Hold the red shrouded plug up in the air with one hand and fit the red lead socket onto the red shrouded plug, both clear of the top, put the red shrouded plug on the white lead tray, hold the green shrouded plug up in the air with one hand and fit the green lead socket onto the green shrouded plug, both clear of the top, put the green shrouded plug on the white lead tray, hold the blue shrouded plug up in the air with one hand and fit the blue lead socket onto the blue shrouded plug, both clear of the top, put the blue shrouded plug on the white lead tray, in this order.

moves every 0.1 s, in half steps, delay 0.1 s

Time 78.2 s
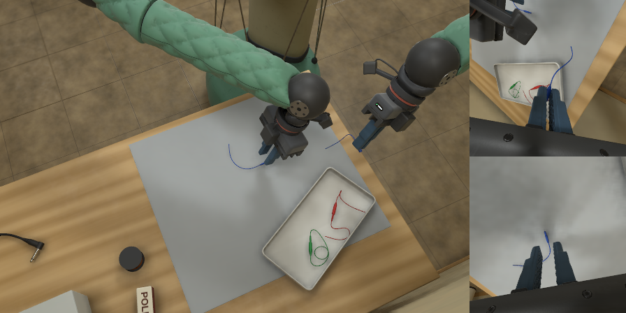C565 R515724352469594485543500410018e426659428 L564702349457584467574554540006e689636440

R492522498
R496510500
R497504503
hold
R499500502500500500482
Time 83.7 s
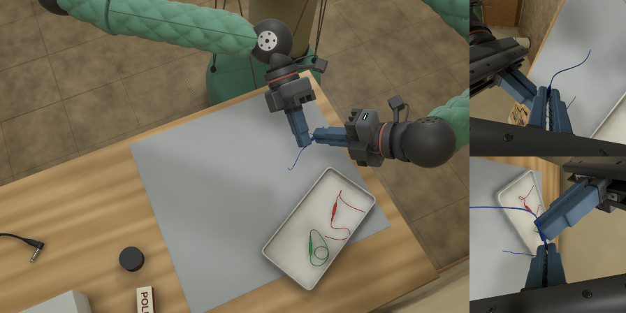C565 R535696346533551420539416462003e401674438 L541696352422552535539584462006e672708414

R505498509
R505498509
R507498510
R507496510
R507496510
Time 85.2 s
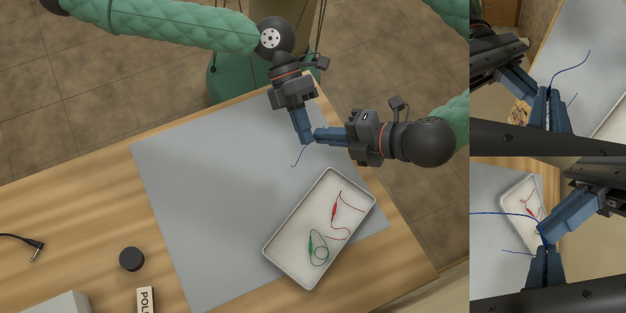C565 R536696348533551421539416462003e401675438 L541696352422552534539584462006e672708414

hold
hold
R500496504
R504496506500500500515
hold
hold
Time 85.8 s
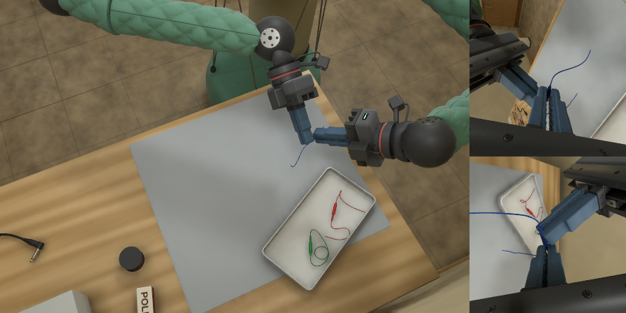C565 R536696348533551421539416462003e401675438 L541696352422552535539584462006e672708414

R502498505
R499496506500500500527
R494490513
R488484521
R481476533502500501500
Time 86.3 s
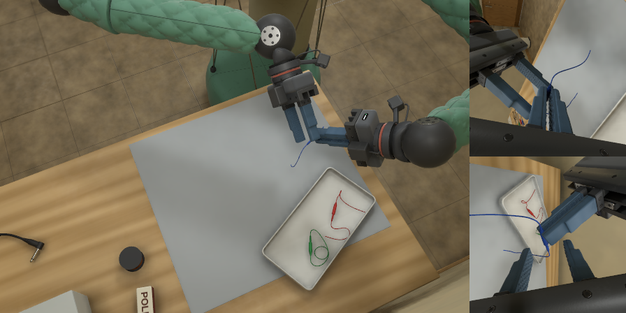C565 R536695349533551421540416462045e401674438 L541696352422552535539584462006e672708414

R473470540508500502500
R468472540515502505500 L501498498497498497500
R464480536523504508500 L503498493494498493500
R466488526528504511500 L507496484488498488500
R466494517534504511500 L510498474482496483500
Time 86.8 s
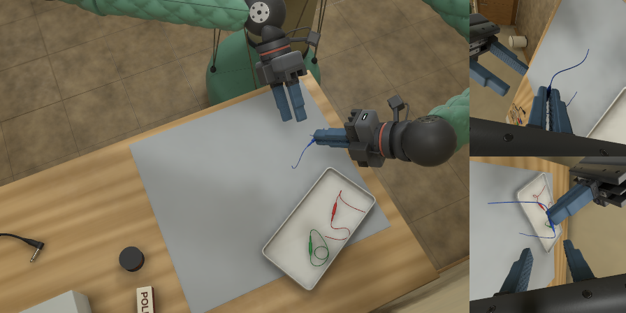C565 R529690358529562427542423451045e395667442 L541696351423555532542581460006e672707413

R466496513536504512500 L511498466477496478500
R466498513534504511500 L513498462476496476500
R466496513534506511500 L515498458475496473500
R467496514535506514500 L515498458474496470500
R471496515532504512500 L515498458474496470500
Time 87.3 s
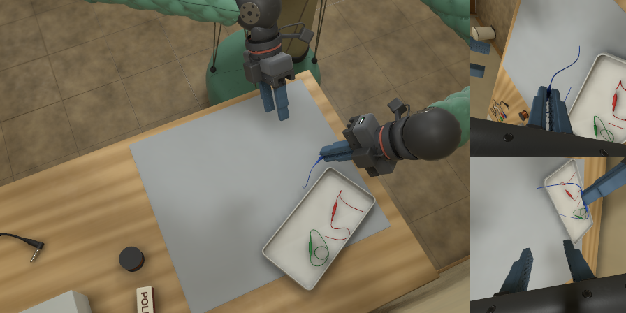C565 R520690361519584450546447428045e395657443 L544697340436575516558561446006e668704408

R474496513526504510500 L514498460476496471500
R481496509518504508500 L511498461476496471500
R489496506513502506500 L511496461476496471500
L514496460476498471500
L515498458476498471500
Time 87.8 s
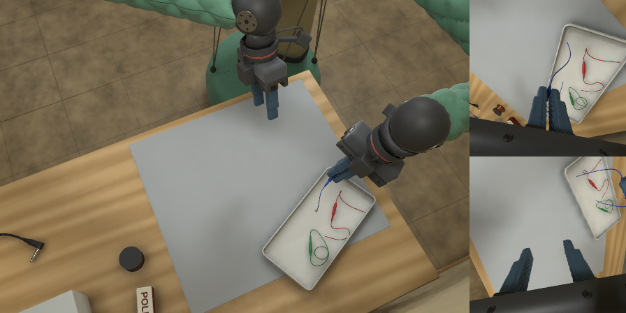C565 R515689363511594467547465419045e398652442 L548697329458591495572530438006e662701401

R498496504 L512502464478498472500
L510510469479498473500
L502528481486498478500
L493546492489498486500
L484570506
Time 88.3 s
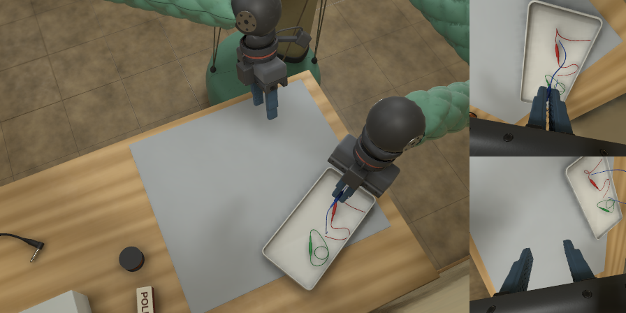C565 R515689363511594467547466419045e398652442 L550702320479596479577503436006e657700397

L480582515497500497500
L481582518
L481576518
L484560515
L491542509
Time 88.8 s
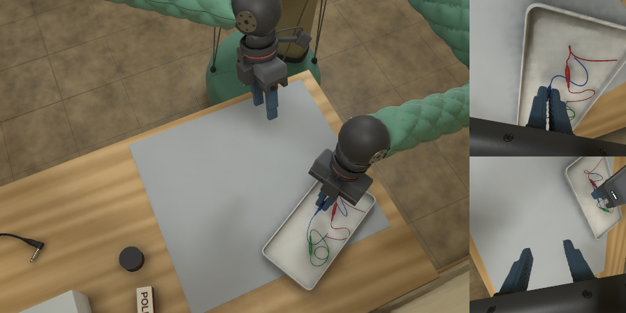C565 R515689363511594467547465419045e398652442 L545723323482596477577500436006e658705399

L495520506
L498508504500500500510
hold
hold
hold
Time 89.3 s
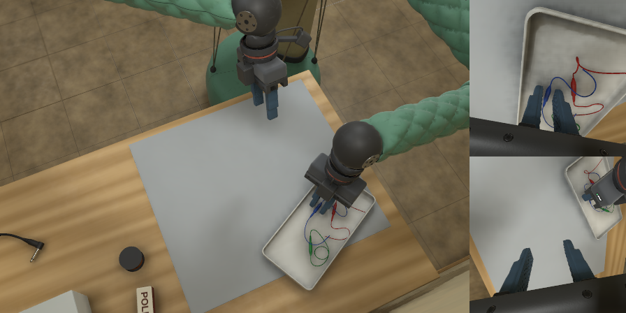C565 R515689363511594467547465419045e398652442 L545728324481596477577500436016e659707400

hold
hold
hold
L500486504
L503474508
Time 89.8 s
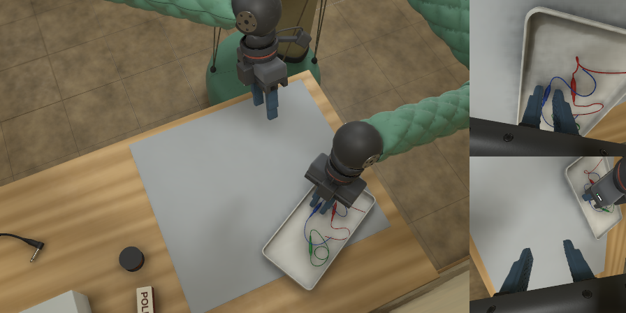C565 R515689363511594467547465419045e398652442 L545728324481596477577500436016e659707400

L507452514
L511434518500500500529
L516418523
L518408524
L516412523
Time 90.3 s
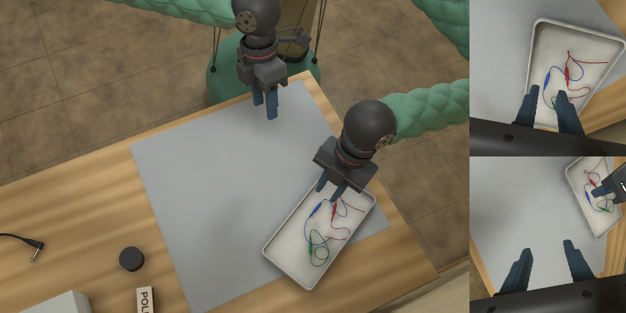C565 R515689363511594467547465419045e398652442 L548712328481595477577500436036e660703400

L511426520
L509446515
L505466509
L502482505
hold
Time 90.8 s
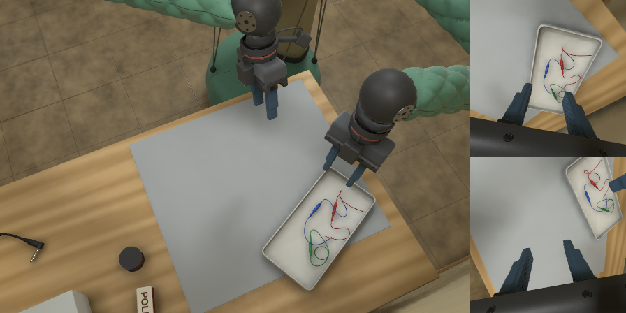C565 R515689363511594467547466419045e398652442 L550698331481596477577500436045e661698399

hold
hold
hold
hold
hold
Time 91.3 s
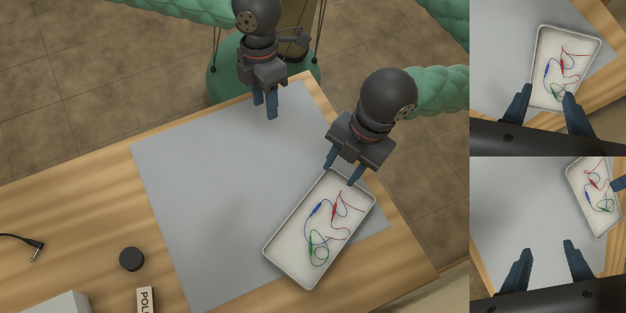C565 R515689363511594467547465419045e398652442 L551698331481596477577500436045e661697399

hold
hold
hold
hold
hold
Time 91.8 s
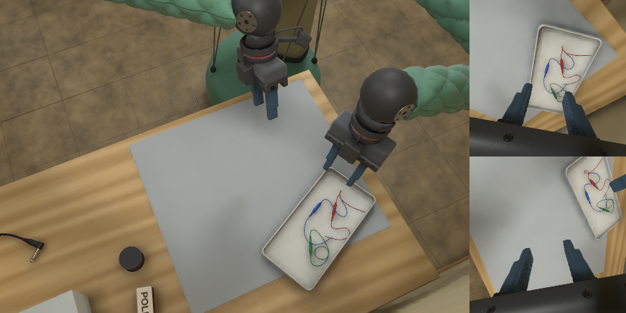C565 R515689363511594467547465419045e398652442 L551698331481596477577500436045e661698399

hold
hold
hold
hold
hold
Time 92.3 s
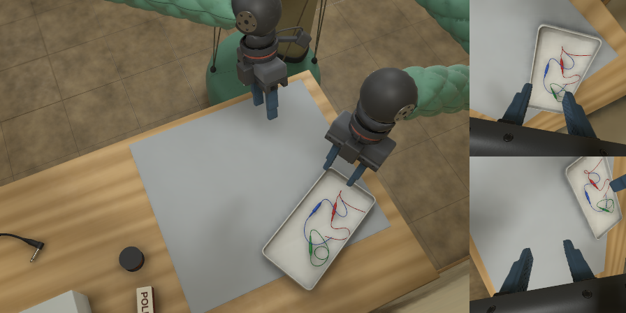C565 R515689363511594467547465419045e398652442 L551698331481596477577500436045e661698399

hold
hold
hold
hold
hold
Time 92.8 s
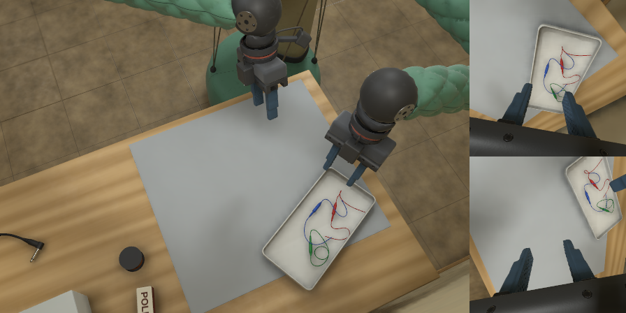C565 R515689363511594467547465419045e398652442 L551698331481596477577500436045e661698399

done
